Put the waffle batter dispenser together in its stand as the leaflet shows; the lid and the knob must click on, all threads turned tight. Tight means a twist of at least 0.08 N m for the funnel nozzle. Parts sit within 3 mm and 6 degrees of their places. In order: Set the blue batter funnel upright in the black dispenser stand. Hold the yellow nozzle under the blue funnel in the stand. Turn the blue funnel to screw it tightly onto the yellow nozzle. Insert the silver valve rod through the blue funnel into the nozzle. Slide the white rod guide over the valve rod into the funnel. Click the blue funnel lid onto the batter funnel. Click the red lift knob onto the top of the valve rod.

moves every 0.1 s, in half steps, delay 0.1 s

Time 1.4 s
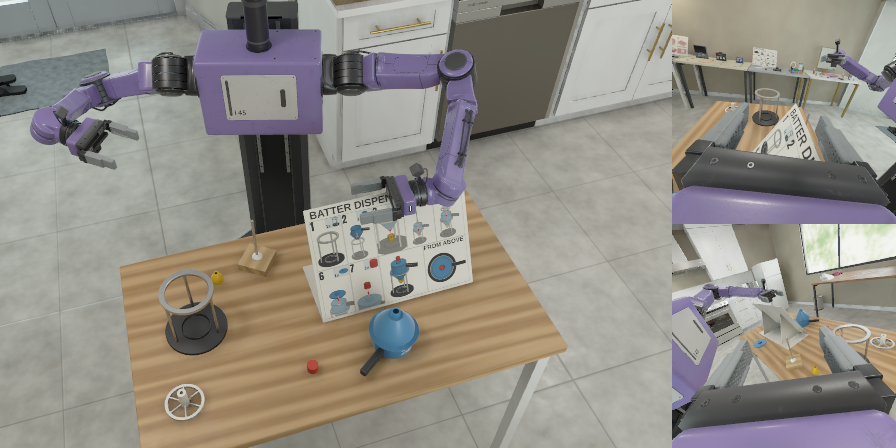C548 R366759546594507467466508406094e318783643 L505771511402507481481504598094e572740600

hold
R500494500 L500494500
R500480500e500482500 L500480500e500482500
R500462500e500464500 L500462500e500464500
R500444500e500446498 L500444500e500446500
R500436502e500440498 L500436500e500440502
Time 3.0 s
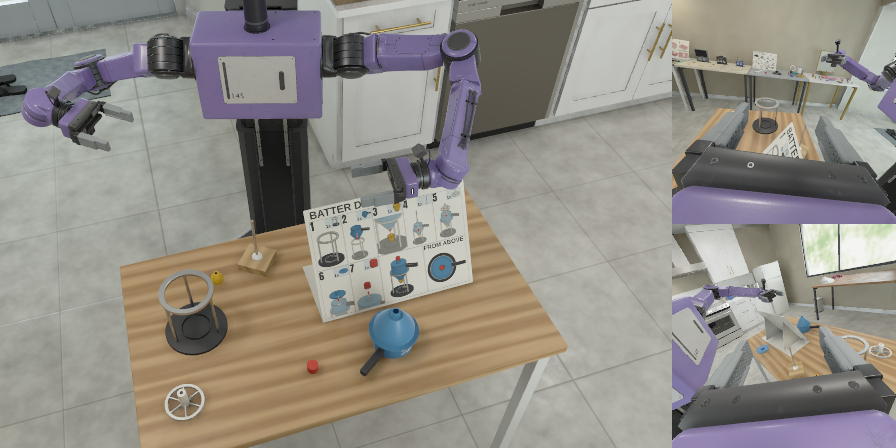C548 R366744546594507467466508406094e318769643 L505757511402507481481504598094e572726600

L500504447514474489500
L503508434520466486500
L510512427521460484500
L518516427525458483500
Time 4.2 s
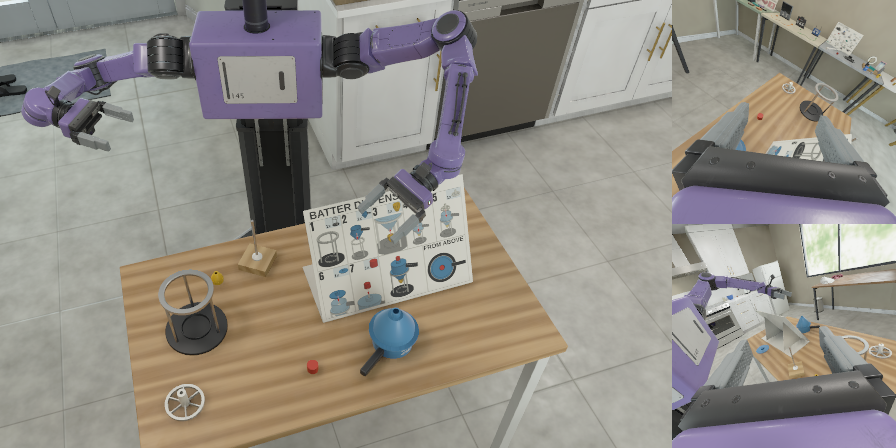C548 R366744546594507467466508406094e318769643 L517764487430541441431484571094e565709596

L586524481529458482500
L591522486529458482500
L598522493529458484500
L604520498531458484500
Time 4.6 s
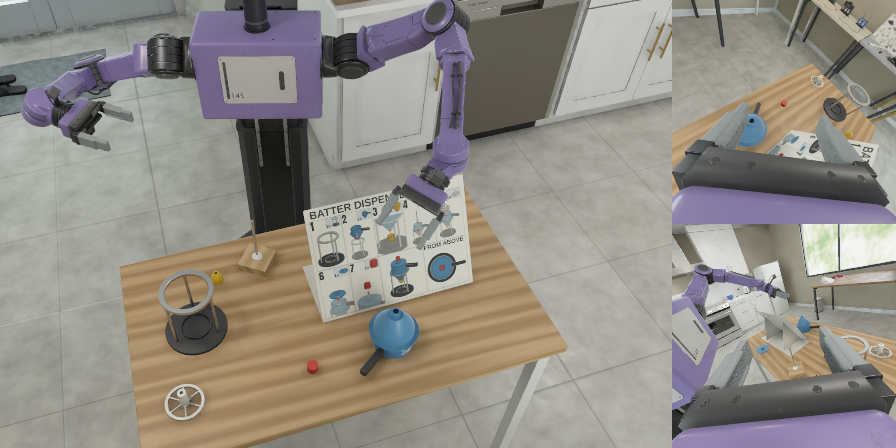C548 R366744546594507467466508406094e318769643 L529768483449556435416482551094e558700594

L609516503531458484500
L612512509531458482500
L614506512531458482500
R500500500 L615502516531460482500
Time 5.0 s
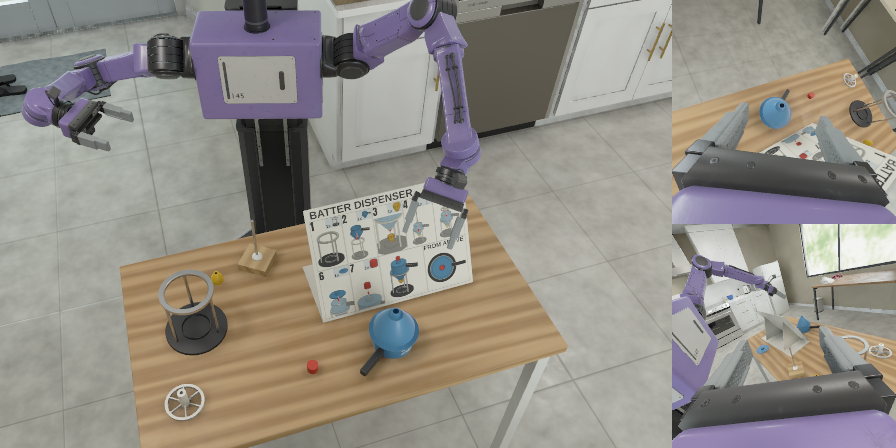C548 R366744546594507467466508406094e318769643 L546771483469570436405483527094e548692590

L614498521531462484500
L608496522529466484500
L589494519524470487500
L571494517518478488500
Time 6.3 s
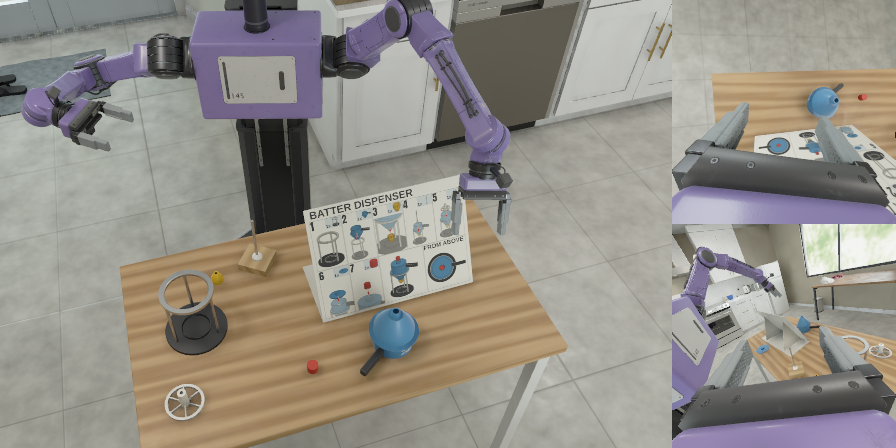C548 R366744546594507467466508406094e318769643 L573770488497587450400493494094e534688580

B530501519
L500506490502500500500 B541501527
L502508491 B551502533
R503502493 L504504497 B560502538
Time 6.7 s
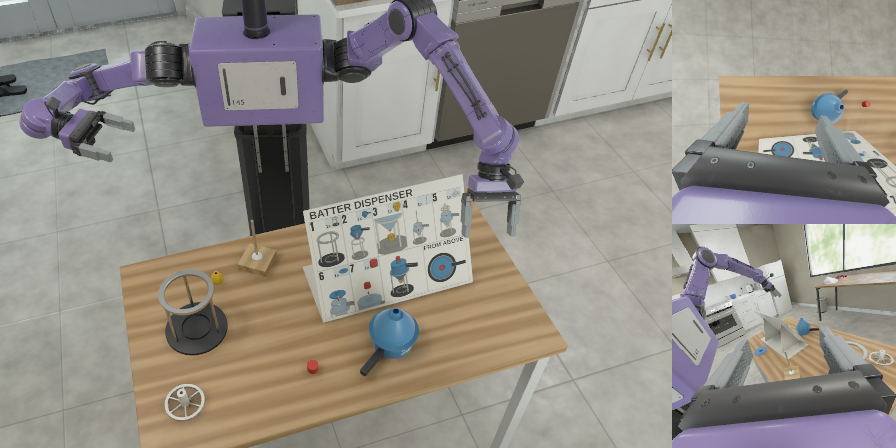C548 R370744533595507471471507405094e318769627 L580770485500587450401494489094e537688575

B566502542
R504500497 B570503544
B571503546
B570503545
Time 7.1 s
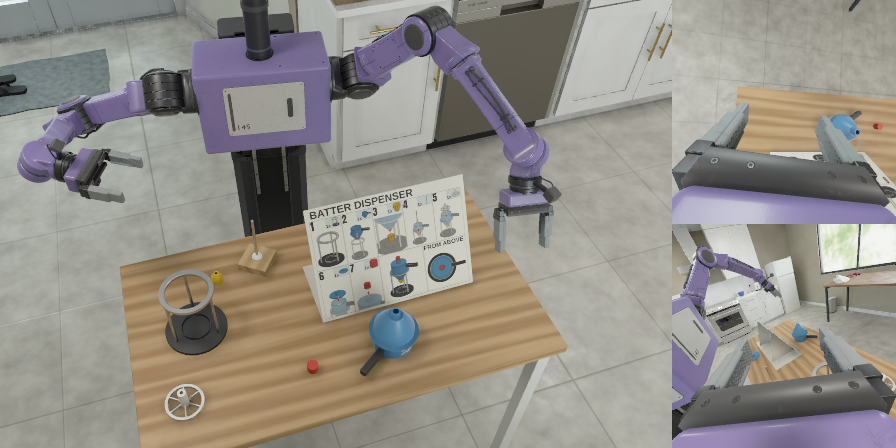C548 R384744500598507482482508402094e322769588 L598770476505587451403494478094e545688560

B566503541
B560502539
B552502533
B542501525
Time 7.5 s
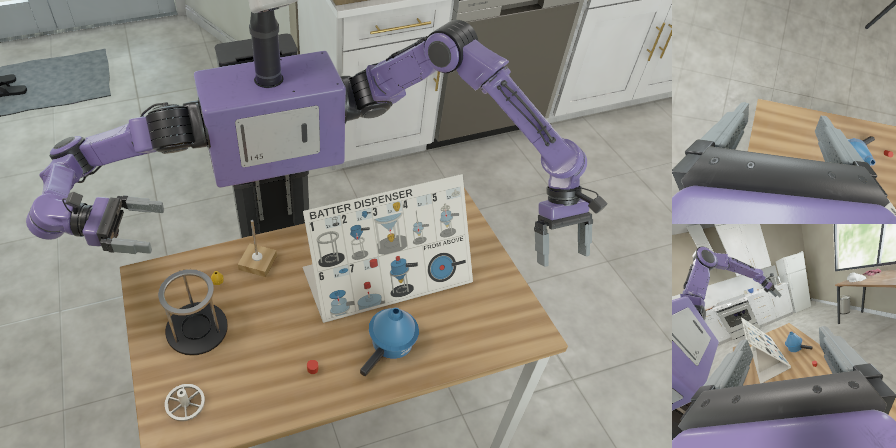C548 R404745466600507494494508401094e330769547 L619771469511587452406494466094e556688547

B530501519
R497498507 L496496503 B517500510
R493498507 B506500509
B501500517
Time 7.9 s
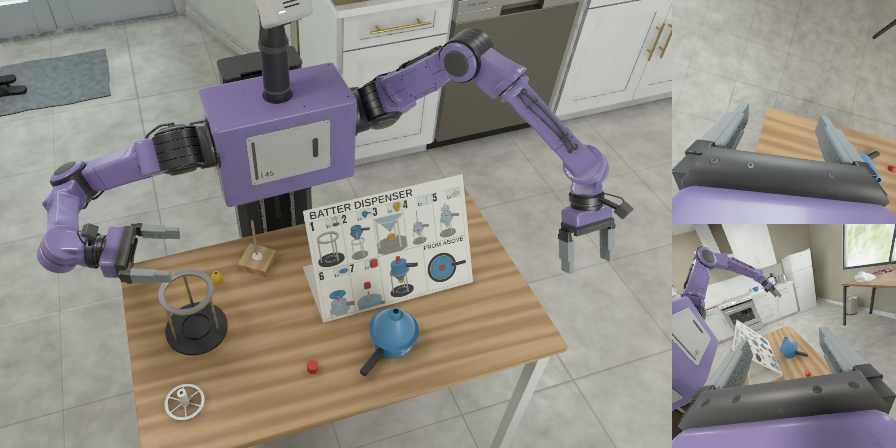C548 R414745451600507500499508400094e336769527 L629771465514587453408494461094e561688540

R497498507 B499500530
L503500504 B499500536
B500500526
L504502499
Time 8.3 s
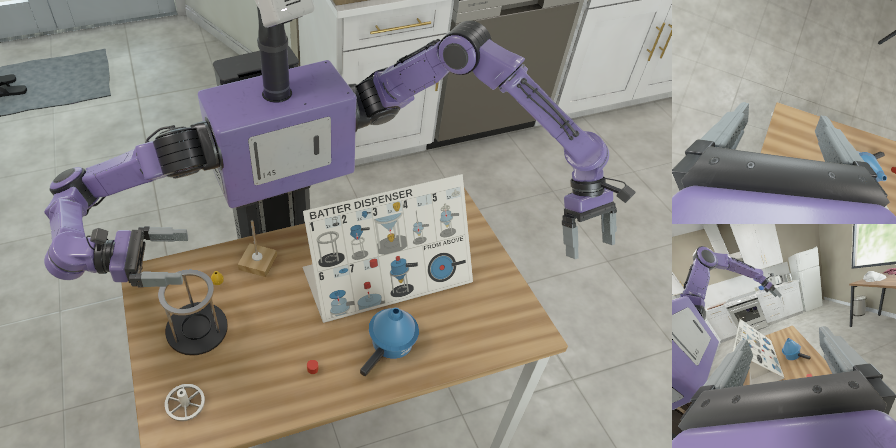C548 R421744449600507506506508400094e339769520 L634770478517587454411494455094e562688547

R496500499 L497498496
hold
hold
hold
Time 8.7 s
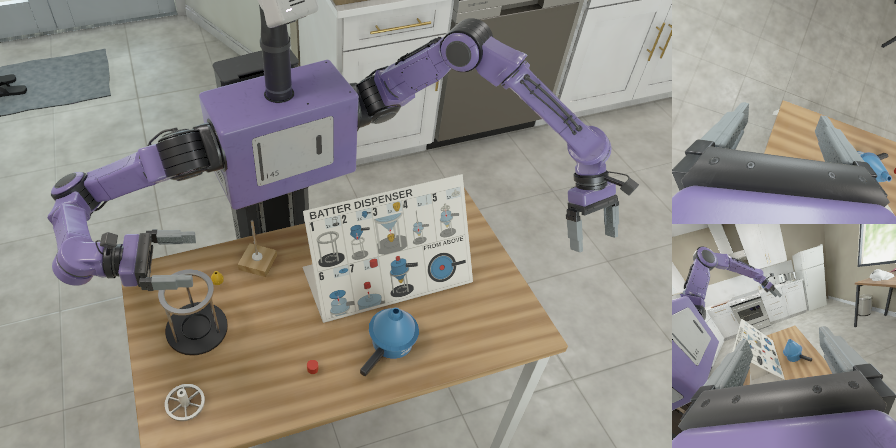C548 R423744448599507508508508401094e340769517 L636770481518587454412494454094e563688549

hold
hold
hold
R502502500500500502460
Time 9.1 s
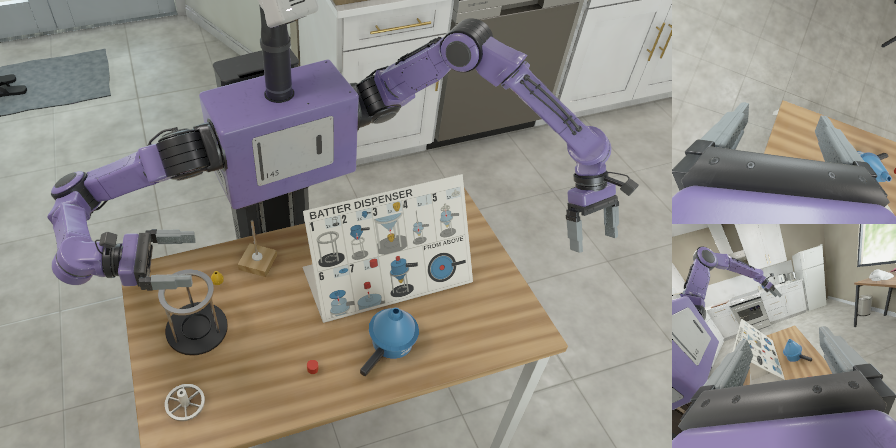C548 R423744448599507508508508401094e340769518 L636770481518587454412494454094e563688549

R518510499500500508460
R542524494500500518465
R569542489499498529500
R590560482499496539500
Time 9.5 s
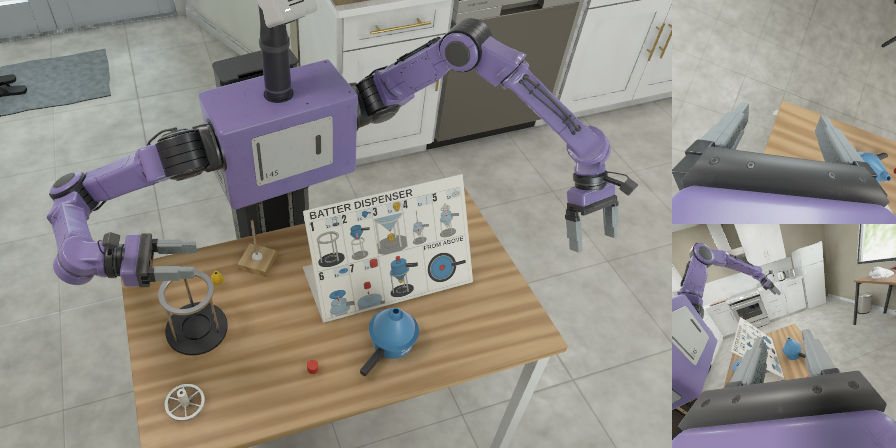C548 R425746448599510508508508401050e340768516 L636770481518587454412494454094e563688549

R606576477499492545500
R613590472499490549500
R612602468499488549500
R610608466501486547500
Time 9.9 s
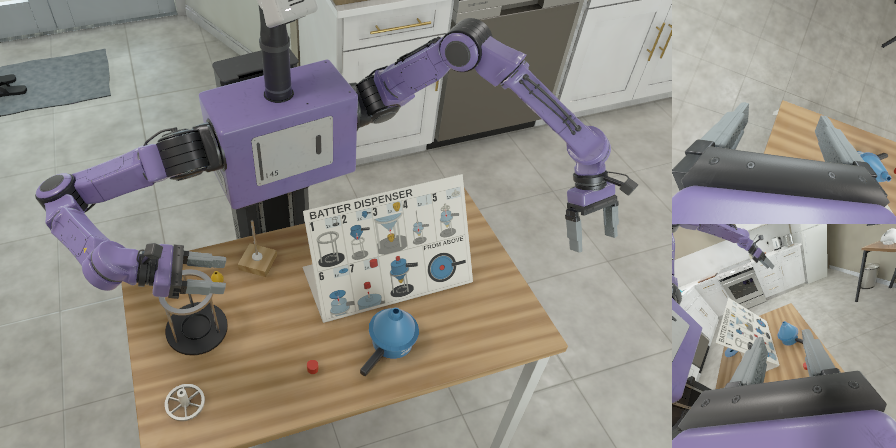C548 R440756445594531512509510401050e338757503 L636770481518587454412494454094e563688549

R603614464502482542500
R597618465501480536500
R590622462502476532500e610402364
R589624464501474526500e632432370
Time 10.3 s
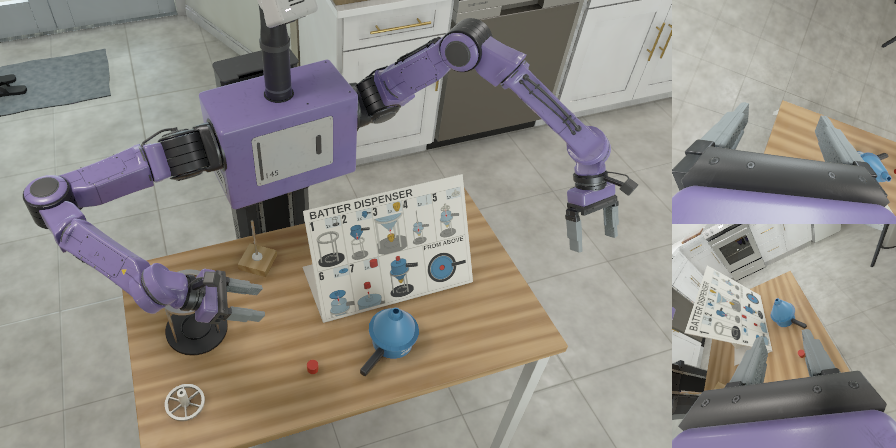C548 R457773439583552521516514402050e346738481 L636770481518587454412494454094e563688549

R587626467502470520500
R590624470501466514500
R589624476500462508500
R592622482498458502500
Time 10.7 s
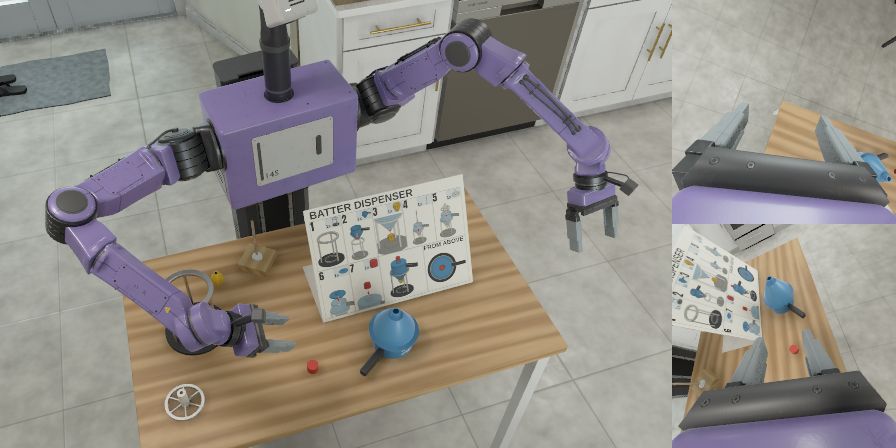C548 R470792434571562534530518406050e367730461 L636770481518587454412494454094e563688549

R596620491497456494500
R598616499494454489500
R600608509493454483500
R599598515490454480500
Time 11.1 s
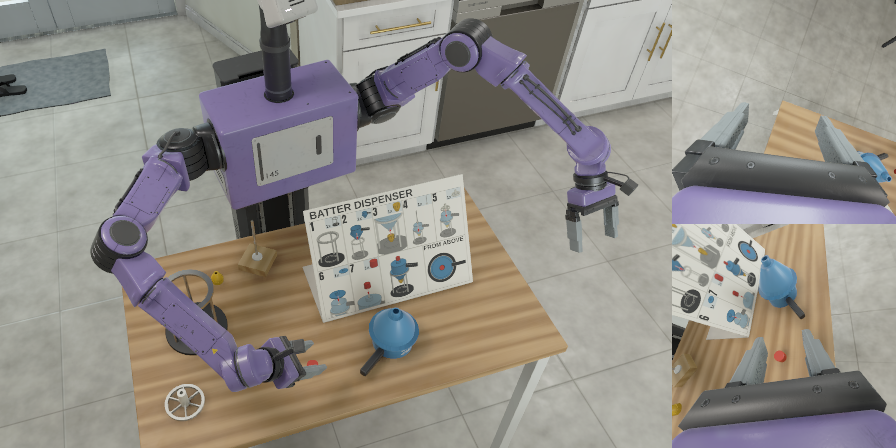C548 R484811432561562550551518416050e391738450 L636770480518587454412494454094e563688549

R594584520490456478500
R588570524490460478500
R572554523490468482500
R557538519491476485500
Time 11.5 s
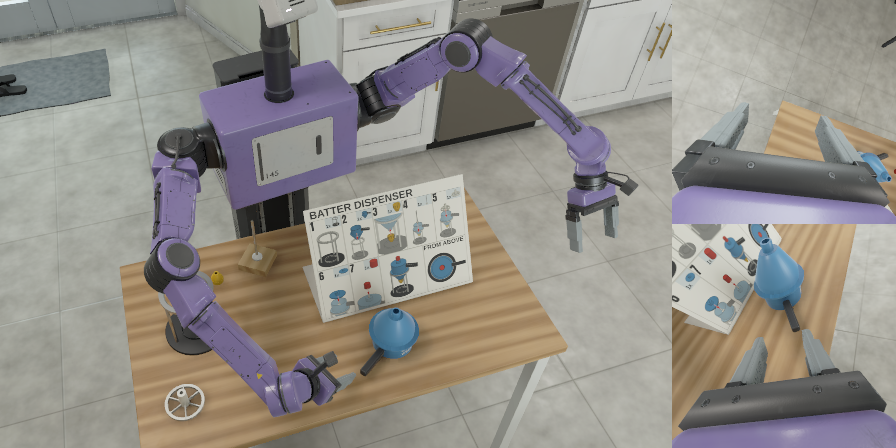C548 R499825434553559561571508430050e414753450 L636770480518587454412494454094e563688549

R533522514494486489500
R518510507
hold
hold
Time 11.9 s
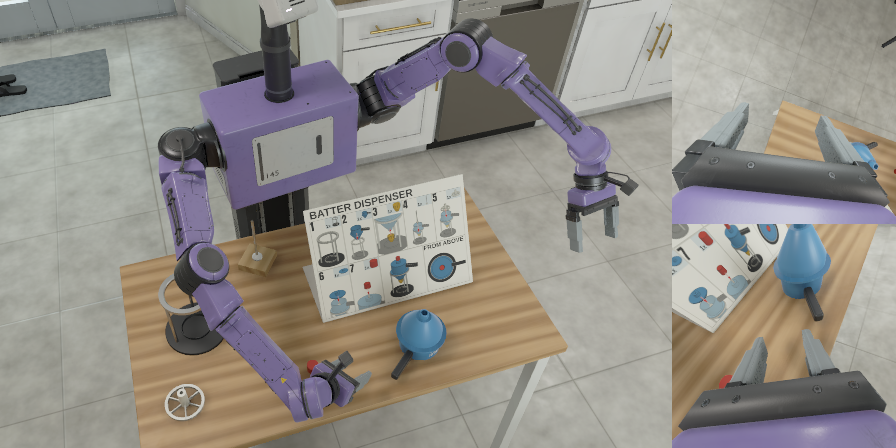C548 R506830437551557564579500438050e425759453 L636770481518587454412494454094e563688549

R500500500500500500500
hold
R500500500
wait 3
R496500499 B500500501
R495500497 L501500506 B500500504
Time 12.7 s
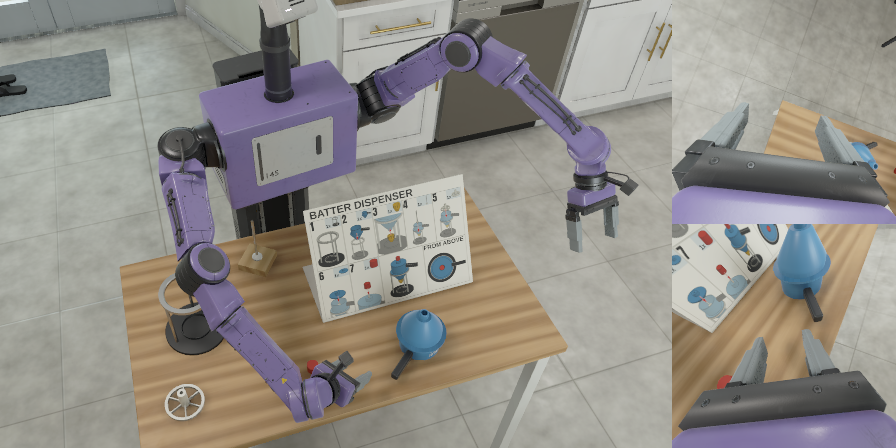C548 R506830436551557564579500438050e425759453 L636770481518587454412494454094e563688549

R493500497500502500500 L504500511500498500500 B500500507
R491500496 L508500519 B500500511
R487500496500504500500 L510500522500496500500 B500500513
R482498493500504500500 L510498522 B500500516
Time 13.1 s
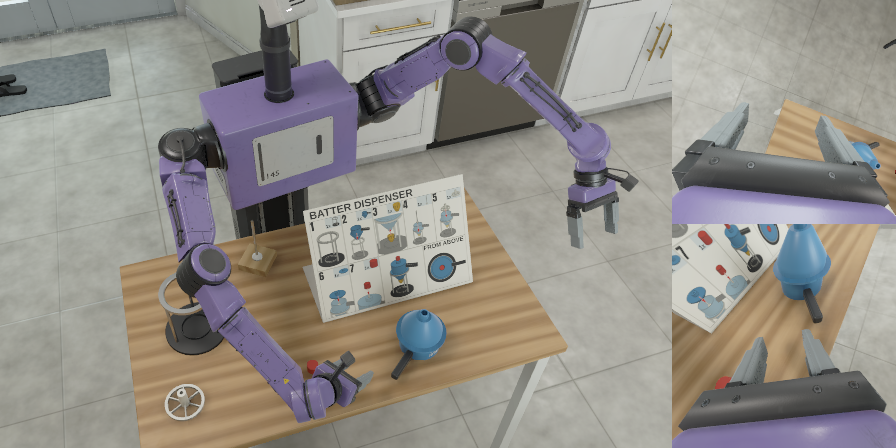C548 R507830437550557565579500439050e426759452 L638770485519587454413494452094e563688551

R476498490500506500500 L508498521500496500500 B500500518
R471500487500506500500 L506498521 B500500520
R464500485500508500500 L506500519500496500500 B500500521
R460500483500508500500 L505500517 B500500523
